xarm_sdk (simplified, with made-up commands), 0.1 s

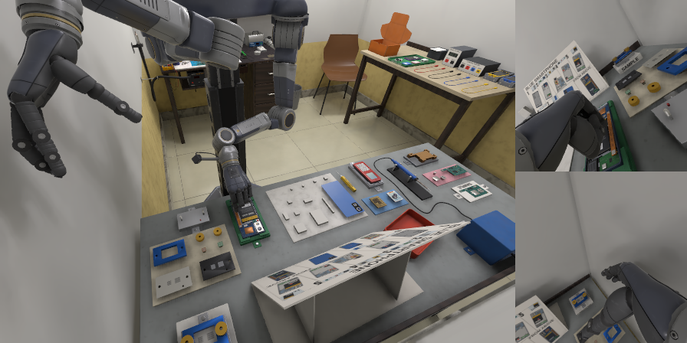R 613 -332 471, 38 43 -82, 58 -80 -15, 96, tips 15 -12 123, 21 106 124, 4 106 125, -13 107 122, -28 104 102. L 462 -116 46, 38 0 -93, -93 -1 -38, 0, tips 21 -44 80, 17 -48 124, 6 -44 74, -10 -40 66, -23 -39 60. Base. Camera 933 -218 654, -69 25 -68, 34 94 1
right.set_servo_cartesian([613.3, -332.3, 470.9, -169.5, -33.7, 30.4])
right.set_gripper_position(850)
right.move_thumb(14.9, -12.0, 123.1)
right.move_index(21.1, 105.7, 124.2)
right.move_middle(3.9, 106.3, 125.3)
right.move_ring(-12.5, 106.7, 121.6)
right.move_little(-28.1, 104.4, 102.2)
left.set_servo_cartesian([462.0, -115.9, 45.9, -157.9, -0.1, -89.5])
left.set_gripper_position(0)
left.move_thumb(21.0, -44.3, 80.3)
left.move_index(17.2, -47.6, 124.4)
left.move_middle(6.1, -43.5, 74.3)
left.move_ring(-10.2, -40.0, 66.3)
left.move_little(-22.6, -38.7, 59.9)
base.move(0.0, 0.0, 0.0)

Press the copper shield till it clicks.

right.set_servo_cartesian([613.2, -332.4, 470.9, -169.6, -33.7, 30.4])
left.set_servo_cartesian([462.3, -115.2, 58.7, -157.9, -0.1, -89.4])
left.move_thumb(21.8, -44.4, 80.7)
left.move_index(16.8, -47.9, 124.5)
left.move_middle(6.2, -43.5, 74.8)
left.move_ring(-10.2, -39.7, 66.6)
left.move_little(-22.5, -38.8, 60.1)
